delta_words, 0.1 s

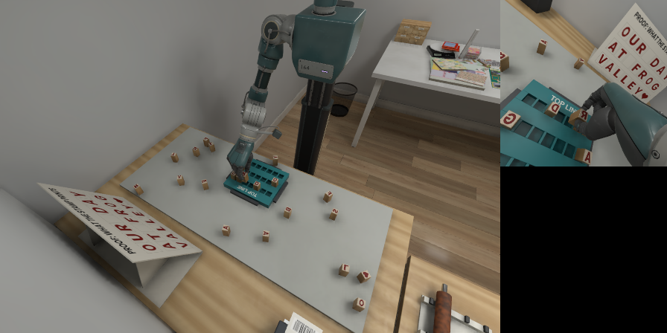R -49 663 564, 0 100 0, -54 0 -84, 6, tips 16 33 124, 16 63 125, 7 45 63, -10 43 56, -22 42 51. Base. Camera 1572, -3 74 67, 100 4 0

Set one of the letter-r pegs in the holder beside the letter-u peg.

R down 10 away 1 tipaway 0 close 6t501511497i501490497m500500500r500500500l500500501 B500500500
